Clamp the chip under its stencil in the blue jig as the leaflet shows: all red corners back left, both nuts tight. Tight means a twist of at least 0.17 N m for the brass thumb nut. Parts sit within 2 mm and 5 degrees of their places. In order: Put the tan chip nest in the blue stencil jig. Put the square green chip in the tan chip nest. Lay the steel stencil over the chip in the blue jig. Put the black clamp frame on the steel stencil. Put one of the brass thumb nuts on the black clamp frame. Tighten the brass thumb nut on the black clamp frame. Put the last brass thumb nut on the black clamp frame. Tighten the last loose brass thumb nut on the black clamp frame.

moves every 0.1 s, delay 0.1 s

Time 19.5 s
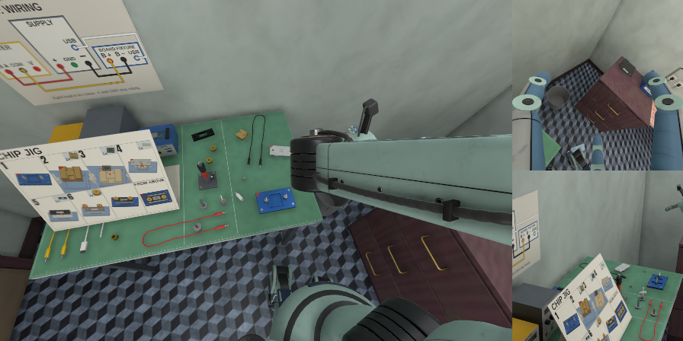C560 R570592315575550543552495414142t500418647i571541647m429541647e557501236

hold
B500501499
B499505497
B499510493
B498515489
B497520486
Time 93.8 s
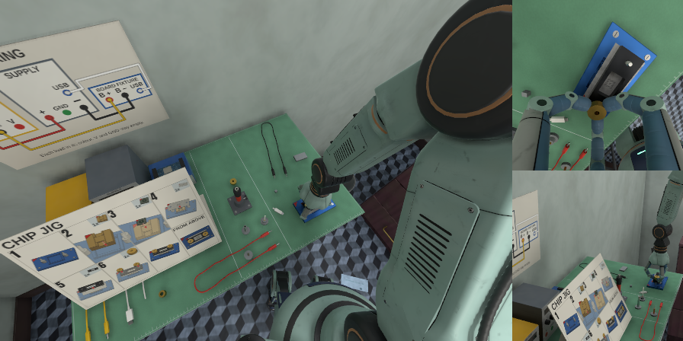C560 R546665309500600500546500411019t500481632i515508632m485508632e550520285

Rt500504497i492497496m507495496
Rt500503498i495498498m504497498
Rt500501499i498499499m502499499
R500500500500495500500t500499500i500501500m499500500
R500500500500475500500t500497500i502502500m498501500
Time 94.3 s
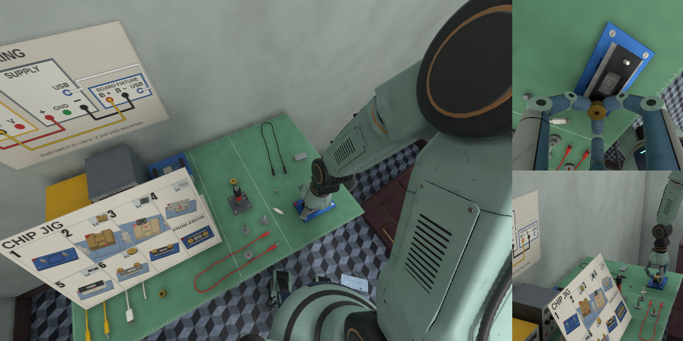C560 R546665309500600500546500411021t500481632i516508633m484509633e550520285

R500500500500455500500t500496500i503502499m497502499
R500500500500448500500
R500500501500446501500t500499500i503502500m498502500
R500500501500445501500
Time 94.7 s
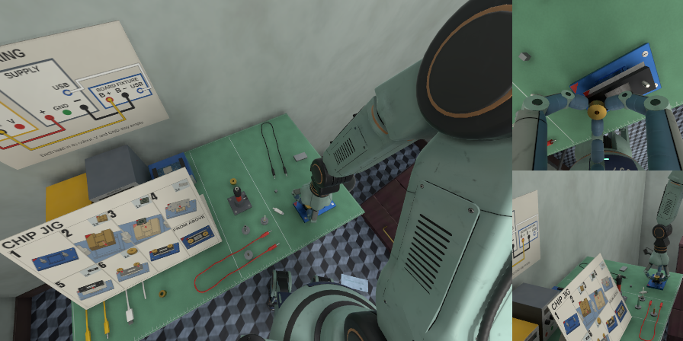C560 R546665309500600500591500458028t500477632i518510632m481510632e550520285

R500500500500445500500
R500500500500445500500m499501500
R500500501500446500500
R500500501500446500500
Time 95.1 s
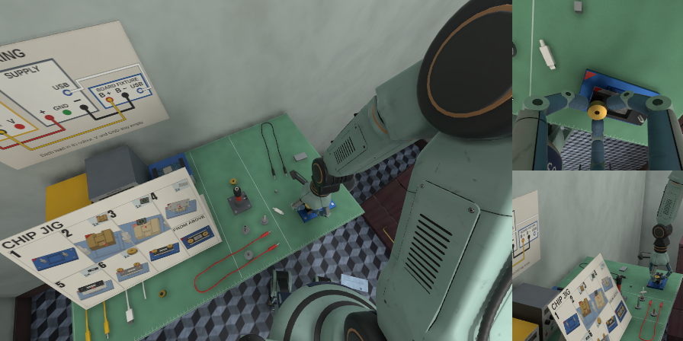C560 R546665310500600500592500539030t500477632i520512633m480512632e550520285

R500500500500445500500
R499500500500445500500
R499500500500445500500
R500500500500446500500
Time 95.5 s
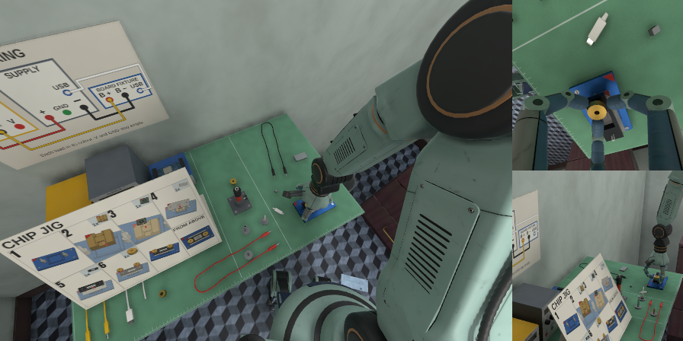C560 R545665310500600500532500595030t500477632i520512633m480512632e550520285

R500500500500446500500
R499500500499446500500
R499500500499446500500
R500501500500445500500
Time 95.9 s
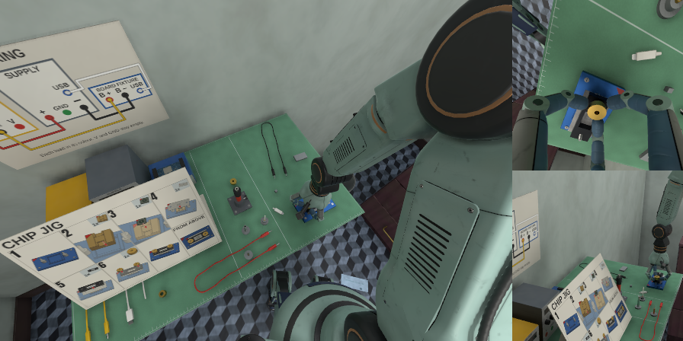C560 R545665310500600500452500588030t500477632i520512633m480512632e550520285

R500500500500445500500
R500500499500445500500
R500500499500446500500
R500500500500446500500
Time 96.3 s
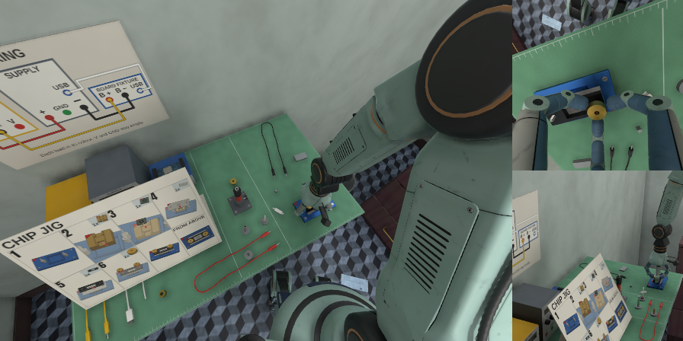C560 R545665310500600500403500524030t500477632i520512633m480512632e550520285

R500500500500445500500
R500500499500446500500
R500500499500445500500
R500500500500446500500
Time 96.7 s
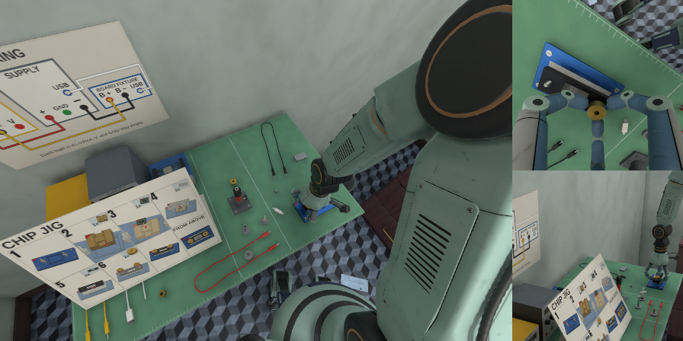C560 R545665309500600500417500444030t500477632i520512633m480512632e550520285

R501500500500446500500
R501500500500445500500
R500500500500449500500
R500500500500469500500
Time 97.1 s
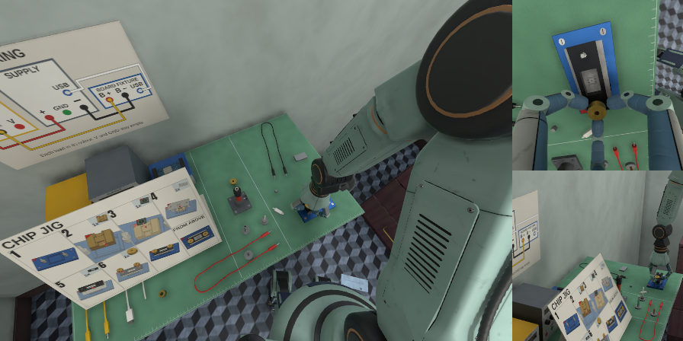C560 R545665309500600500485500401030t500477632i520512633m480512632e550520285

R500500500500489500500
hold
hold
Rt500505500i496498500m504497500
R501500499
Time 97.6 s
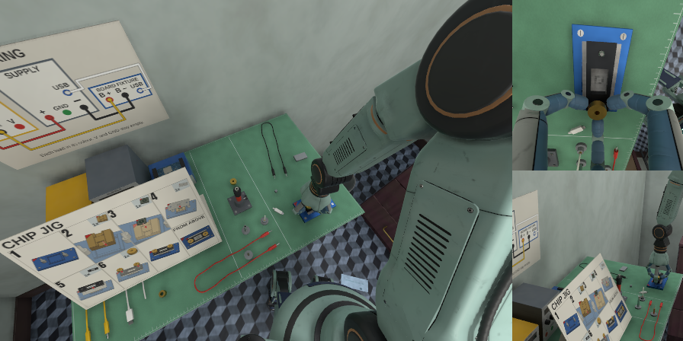C560 R545665309500600500504500400030t500477632i520512633m480512632e550520285

R501500499500501500500t500500501i499499500m500499500
R500500500500506500500t500501499i497498498m503499498
R500500500500526500500t500504497i494496496m506497496
R500500500500547500500t500505496i493496495m507496495
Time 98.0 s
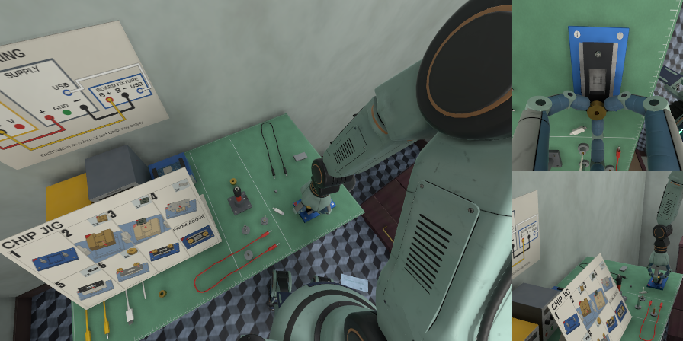C560 R545665309500600500494500400023t500480632i516509632m483510632e550520285

R499500500500557500500t500505497
R499499500500559500500t500504498i495498497m504497497
R500499500500558500500t500503499i496498498
R500499500500558500500i496499498m503497498
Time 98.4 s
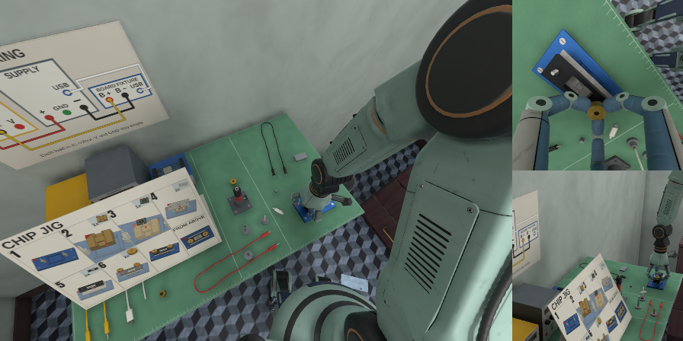C560 R545665309500600500421500439020t500481631i515508631m485509631e550520285

R500499501500559500500i497499498
R500500501500558500500m502497498
R500500500500558500500t500502499i497499498m502498499
R500499500500558500500t500501499i497499498
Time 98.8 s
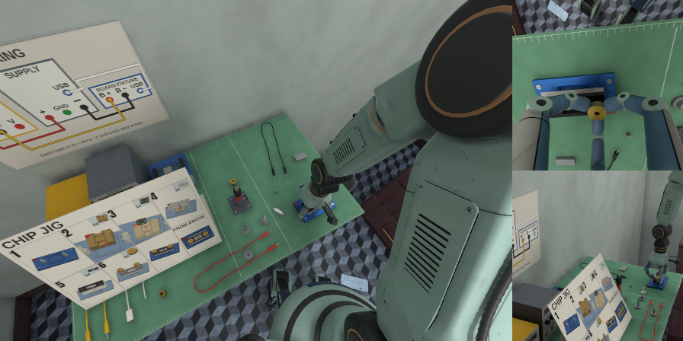C560 R545665310500600500403500523020t500481631i515509631m484510631e550520285

R500499501500558500500
R501500501500558500500m502497498
R501500500500558500500i498499499
R501500500500559500500m501498499
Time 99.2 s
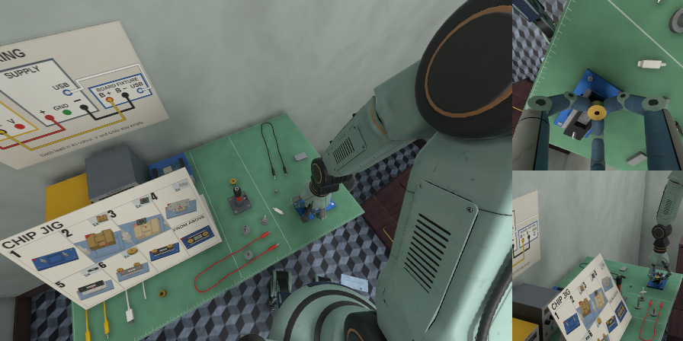C560 R545665310500600500457500590021t500481632i516509631m485509631e550520285

R501499500500559500500i497499498
R501499500500559500500t500504499i495498498m503497499
R501500499500558500500
R501500499500558500500
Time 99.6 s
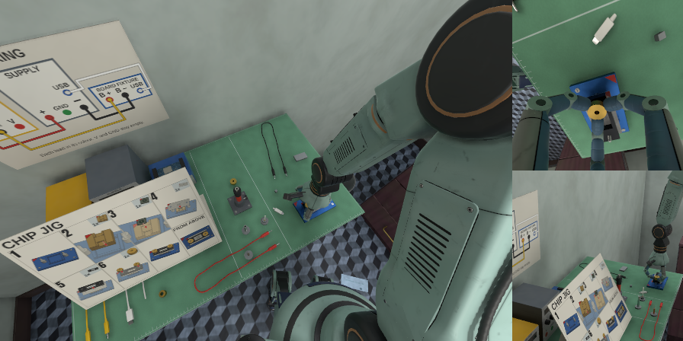C560 R546665310500600500543500590020t500481632i516508631m485509631e550520285

R501500499500559500500i495499498
R500500499500559500500t500503499m502498499
R500500499500559500500t500502499i496500499m501499499
R501500499500558500500i497500499
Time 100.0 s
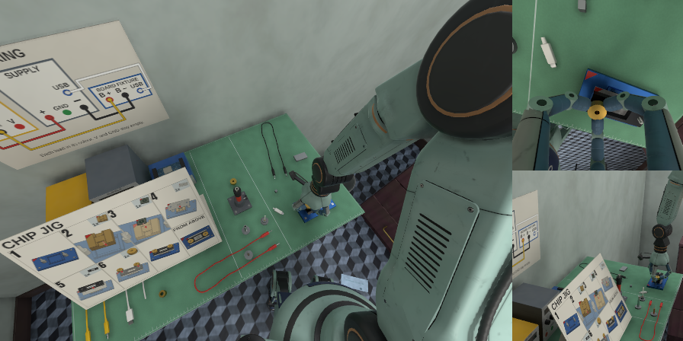C560 R546665310500600499597500522020t500481632i516509632m485509632e550520285

R501500499500558500500m500499499
R500500499500558499500t500502499i498500499m500499500
R500500499500558499500
R500500499500554500500
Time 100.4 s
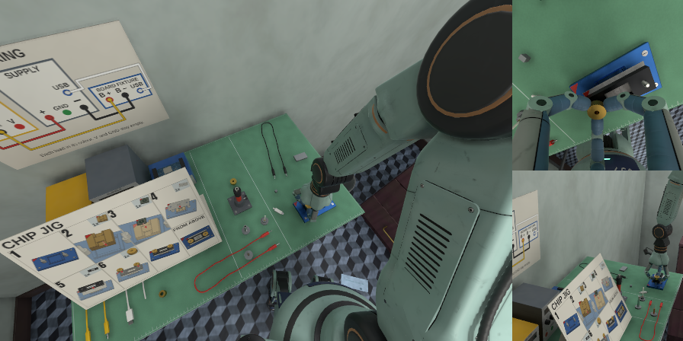C560 R546665309500600500579500438021t500481632i516509632m484509632e550520285

R500500499500534500500m501499499
hold
hold
hold
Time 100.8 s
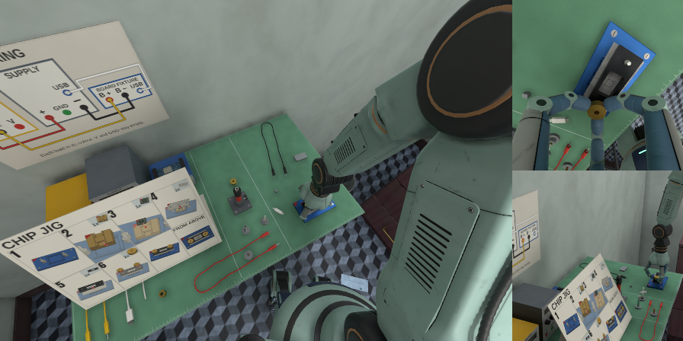C560 R546665309500600500547500412021t500481632i516509632m484509631e550520285

Rt500501500m501500500
R500500500500494500500t500500501i499500500m500500501
R500500500500473500500t500498500i502501500m498501500
R501500500500453500500t500496500i504502500m497502500
R501500500500444500500t500497499
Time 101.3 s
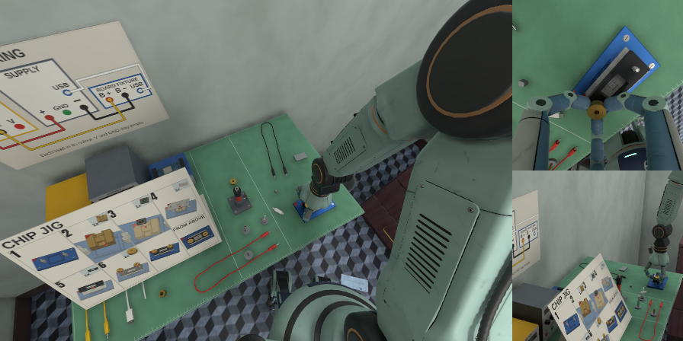C560 R546665309500600499562499422023t500479633i516510632m483509632e550520285

R500500500500442501500i502501500
R500500501500442501500i501501500
R500500501500441500500i501501500m499501500
R500500501500441500500
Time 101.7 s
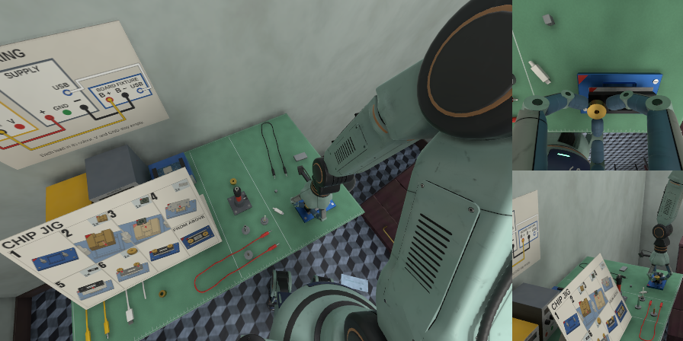C560 R546665309500600500600500508029t500477632i519511632m481511632e550520285

R499500501500441500500
R500500500500442501500
R500500500500443501500
R500500500500442500500
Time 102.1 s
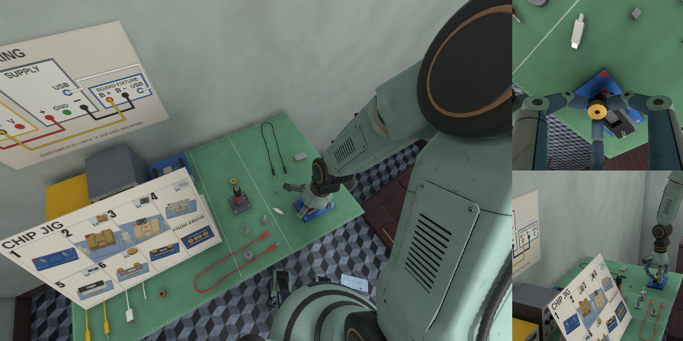C560 R546665310500600500556500583030t500476632i520512632m480512632e550520285

R499500500500441500500
R499500500500442500500
R499500500500442500500
R499500500500441500500
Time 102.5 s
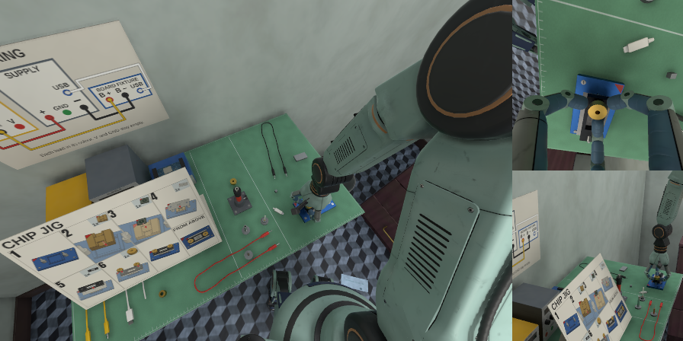C560 R545665310500600500471500596030t500476632i520512632m480512632e550520285

R500500500500442500500
R500500500500442500500
R500500500500442500500
R500500499500442500500
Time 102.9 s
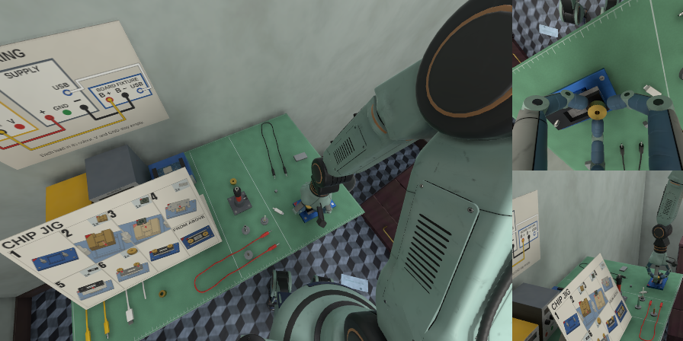C560 R545665310500600500407500537030t500476632i520512632m480512632e550520285

R500500499500443500500
R500500500500442500500
R500500500500441500500
R500500499500442500500
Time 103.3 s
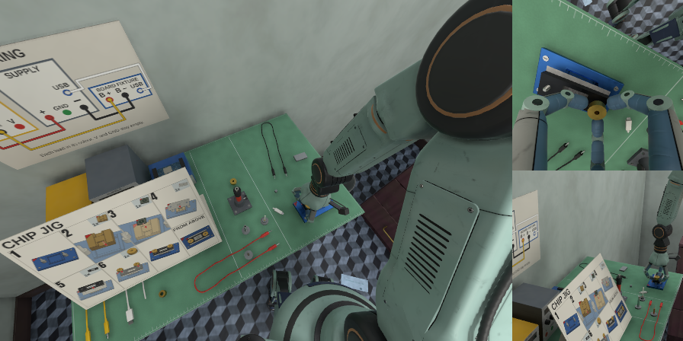C560 R545665309500600500413500451030t500476632i520512632m480512632e550520285

R501500499500442500500
R501500500500441500500
R501500500500446500500
R500500500500467500500
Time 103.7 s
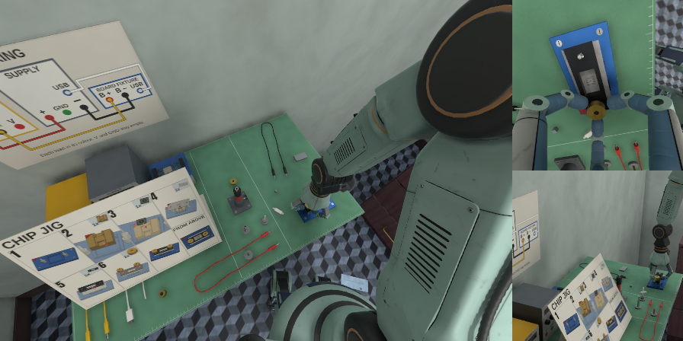C560 R546665309500600500482500402030t500476632i520512632m480512632e550520285

hold
R500500500500498500500
hold
hold
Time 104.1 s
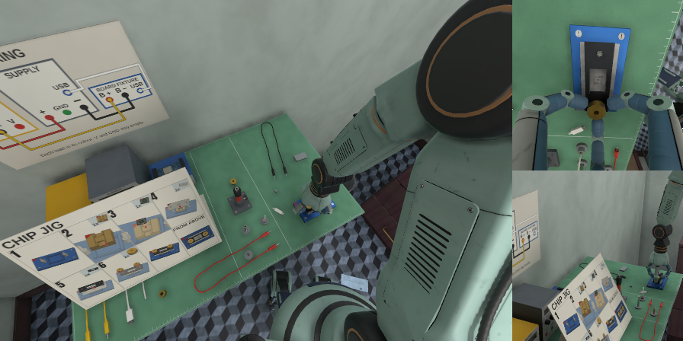C560 R546665309500600500502500400030t500476632i520512632m480512632e550520285

Rt500505500i496498500m504498500
R500500500500501500500
R500500500500502500500t500501500i499499500m501499500
R500500500500506500500t500501498i498498498m502499498
R499500500500526500500t500504497i494497496m506497496
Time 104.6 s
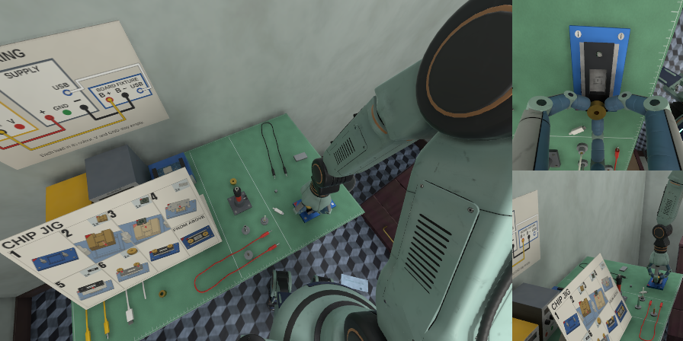C560 R546665309500600500501500400024t500480633i517510632m483510632e550520285

R499500500500547500500t500507496i491495494m508495494
R500499500500557500500m507495496
R500499500500558500500t500507497i492496496m507495497
R499499500500559500500t500506498i493496497m506496497
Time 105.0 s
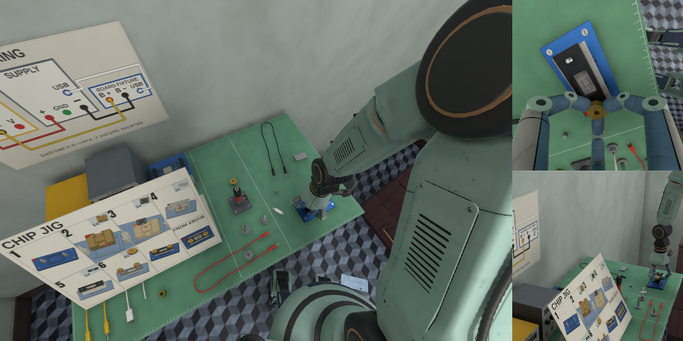C560 R545665309500600500444500417020t500481631i515508630m485509630e550520285

R500499500500559500500t500505498i494497497
R500499500500558500500t500504498i495497497m504497497
R500500501500559500500t500503498i497498498m503497498
R500500501500558500500i498498499m502498499
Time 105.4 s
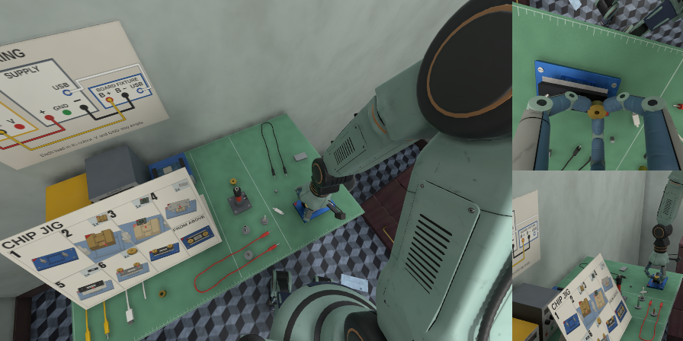C560 R545665309500600500402500481020t500481632i515509631m485509631e550520285

R500499500500558500500t500502499i498499499
R500500500500559500500m501499499
R500500500500558500500t500502499
R501499500500559500500i498499499
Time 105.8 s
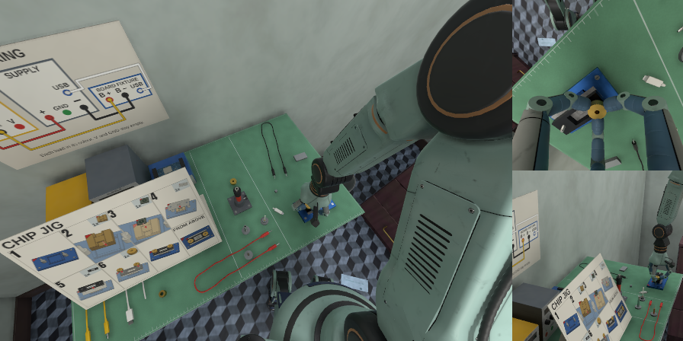C560 R545665310500600500431500572021t500481632i516509632m485509632e550520285

R501500500500559500500m501498499
R501500500500558500500
R500500500500559500500
R500500500500558500500
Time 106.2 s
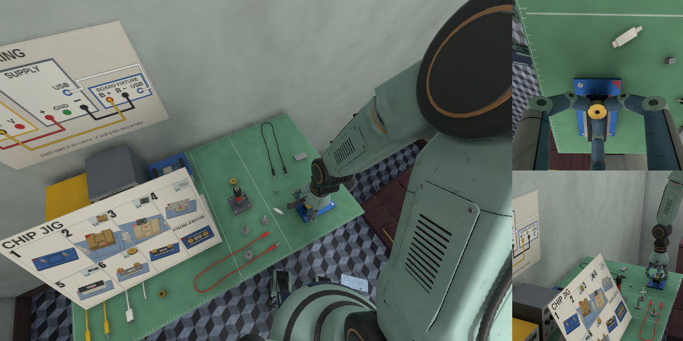C560 R546665310500600500513500599021t500481632i516509632m484510631e550520285

R501499500500559501500
R501499500500558501500
R501500499500559500500
R500500499500559500500
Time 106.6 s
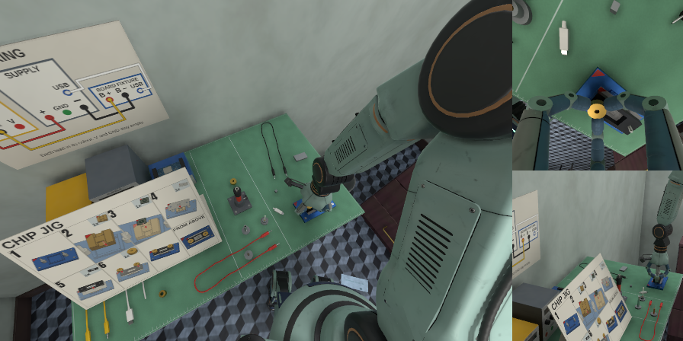C560 R546665310500600500585500552021t500481632i516509632m484509631e550520285

R500499499500559500500
R500499499500558500500
R500499499500558500500
R500499499500558500500
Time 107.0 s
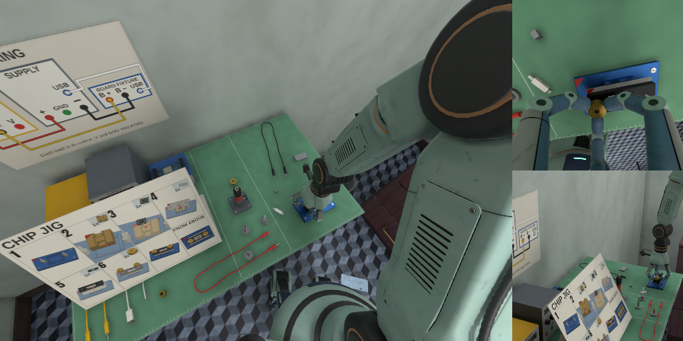C560 R546665309500600500594500466021t500480632i516509632m484509631e550520285

R500500500500554500500
R500500500500533500500
R500499500500512500500
hold
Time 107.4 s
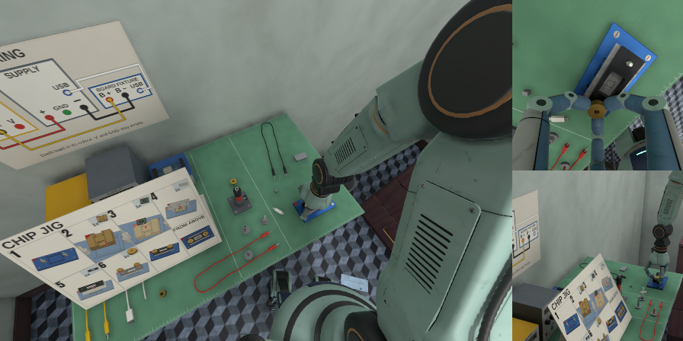C560 R546665309500600500547500412021t500480632i516509632m484509631e550520285

hold
R500499500500499500500t500502499m501500500
R500499500500494500500t500501500i499500500
R500500500500474500500t500499500i501501500m499500500
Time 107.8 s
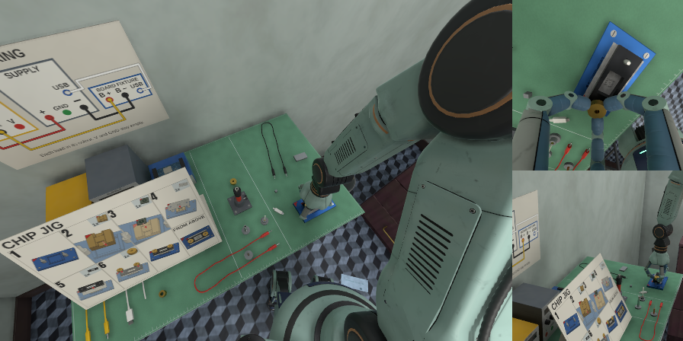C560 R546665309500600500546500411021t500480632i516509632m484509632e550520285

R501500500500453500500t500497500i503501500m497501500
R501500500500444500500t500496500i503501500m497502500
R500500500500441500500
R500500500500442500500i502501500
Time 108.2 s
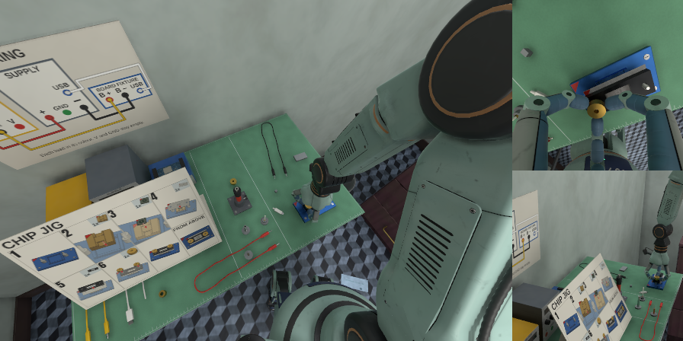C560 R546665309500600500593500463028t500477633i518510632m481510632e550520285

R500500501500442500500
R500500501500442500500i501501500m499501500
R500500500500441500500
R500500500500442500500
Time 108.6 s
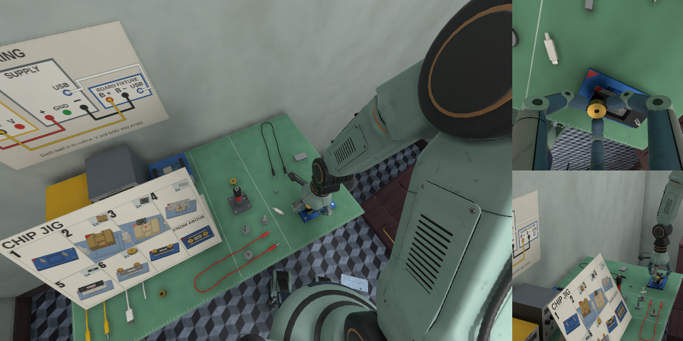C560 R546665310500600500587500549030t500476633i520511632m480511632e550520285

R499500501500442500500m500500501
R499500501500442500500
R499500500500442500500
R500500500500442500500
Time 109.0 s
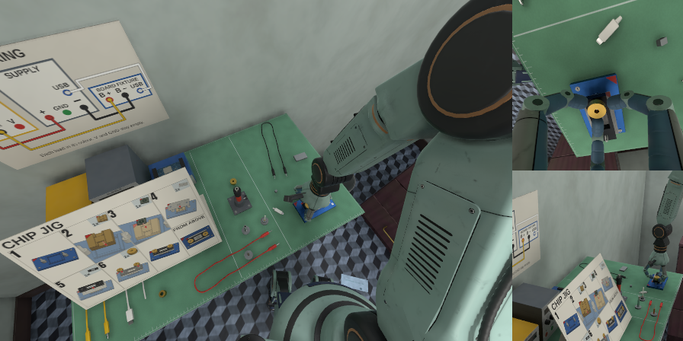C560 R546665310500600500527500596031t500476633i520511632m480512633e550520285

R500500500500442500500
R499500500499442500500
R499500499499442500500
R500500499500442500500
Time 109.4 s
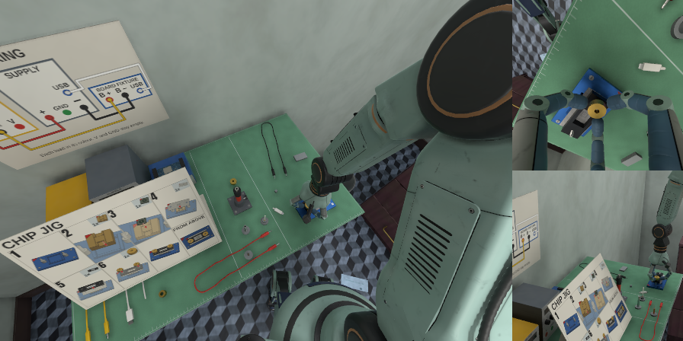C560 R545665310500600500434500575031t500476633i520512632m480512633e550520285

R500500499500441500500
R500500500500441500500
R500500500500441500500
R500500500500442500500
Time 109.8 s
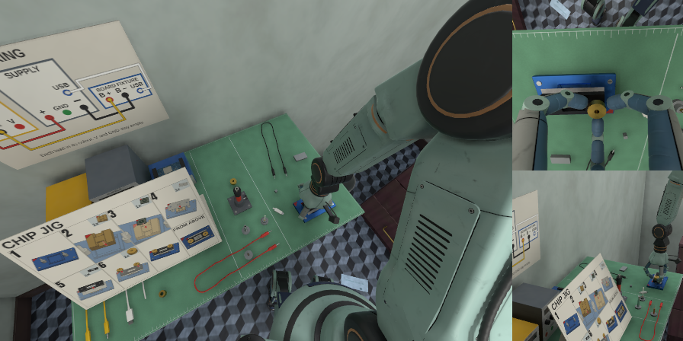C560 R545665310500600500400500506031t500476633i520512632m480512633e550520285

R500500499500442500500
R500500499500441500500
R501500500500442500500
R501500500500442500500
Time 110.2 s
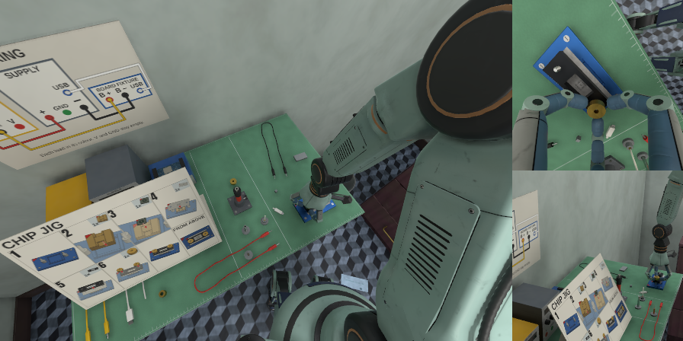C560 R545665309500600500441500419031t500476633i520512632m480512633e550520285

R501500500500446500500
R500499500500466500500
R500499500500488500500
R500500500
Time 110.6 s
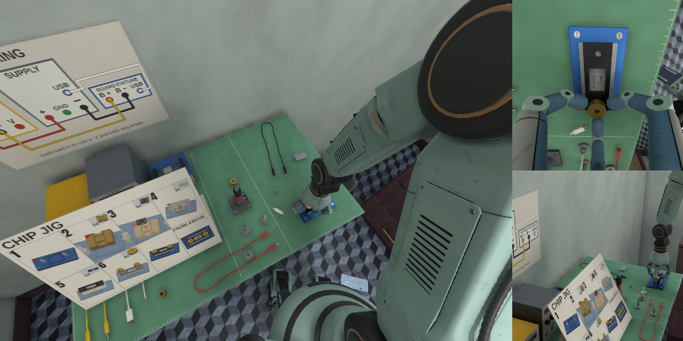C560 R545665309500600500501500400031t500476633i520511632m480512633e550520285

hold
Rt500505500i496498500m504498500
Rt500504498i496498498m505497497
Rt500504500i497498501m503498500
R500500500500501501500t500503498i495497497m505497497
